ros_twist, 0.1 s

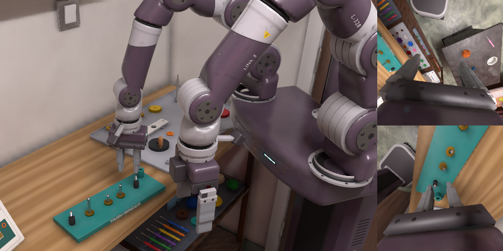R 419 -193 94, 1 0 -100, 89 -45 1, 33. L 378 169 233, 0 0 -100, 0 100 0, 94. Base. Camera 623 717 743, -33 -81 -48, -93 36 5

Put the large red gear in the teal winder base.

right_twist: {linear: {x: -0.199, y: -0.164, z: 0.038}, angular: {x: -0.02, y: 0.02, z: 0.07}}
right_gripper: {position: 0.033}
left_twist: {linear: {x: -0.001, y: -0.004, z: 0.001}, angular: {x: 0.00, y: 0.00, z: 0.00}}
left_gripper: {position: 0.094}
cmd_vel: {linear: {x: 0.000, y: 0.000}, angular: {z: 0.00}}
